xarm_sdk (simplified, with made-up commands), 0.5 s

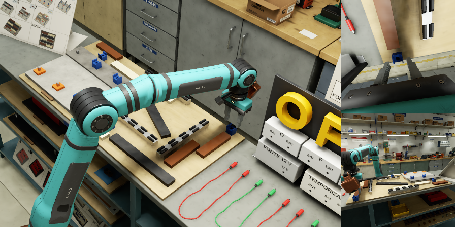R 825 -141 933, 0 0 -100, -10 100 0, 45. Camera -250 -962 2119, 51 55 -66, 77 -64 5
arm.set_servo_cartesian([825.3, -140.6, 933.4, -179.9, 0.0, -174.4])
arm.set_gripper_position(349)

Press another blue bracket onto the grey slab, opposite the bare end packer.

arm.set_servo_cartesian([825.2, -141.1, 894.5, -180.0, -0.1, -175.5])
